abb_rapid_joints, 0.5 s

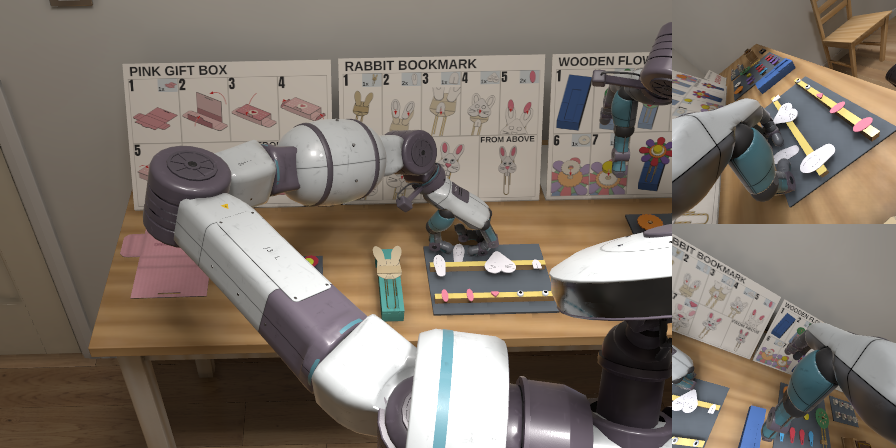R joints 137 38 -75 115 71 -97 73, 705 -51 292, 0 0 -100, 100 0 0, 119, tips 21 -14 152, 30 130 154, 6 130 155. L joints -41 124 64 106 124 -47 -54, 687 179 7, 0 0 -100, -6 100 0, 13, tips 24 -35 134, 26 -82 136, 9 -54 93. Torso joints 290. Base. Camera -373 231 1049, 72 13 -68, 17 -99 -1
T_ROB_R: MoveAbsJ [136.9,38.4,-74.7,115.0,71.2,-97.0,72.7], vmax, fine, tool0;
T_ROB_R: g_MoveTo 119.0;
T_ROB_R: Set_thumb [21.3,-13.6,151.9];
T_ROB_R: Set_index [29.9,129.6,153.6];
T_ROB_R: Set_middle [5.7,130.2,154.5];
T_ROB_L: MoveAbsJ [-41.0,124.4,64.3,105.7,124.0,-47.5,-54.1], vmax, fine, tool0;
T_ROB_L: g_MoveTo 13.1;
T_ROB_L: Set_thumb [24.0,-34.5,133.6];
T_ROB_L: Set_index [26.0,-81.9,135.6];
T_ROB_L: Set_middle [8.6,-54.1,92.7];
Set_torso [289.8];
Set_base [0.0,0.0,0.0];

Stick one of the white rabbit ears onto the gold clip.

T_ROB_R: MoveAbsJ [136.8,38.4,-74.8,114.9,71.2,-97.0,72.7], vmax, fine, tool0;
T_ROB_L: MoveAbsJ [-41.4,124.4,64.2,105.6,123.9,-47.2,-54.4], vmax, fine, tool0;
T_ROB_L: g_MoveTo 5.6;
T_ROB_L: Set_thumb [24.0,-39.5,133.6];
T_ROB_L: Set_index [26.1,-76.7,135.9];
T_ROB_L: Set_middle [8.5,-54.3,92.5];
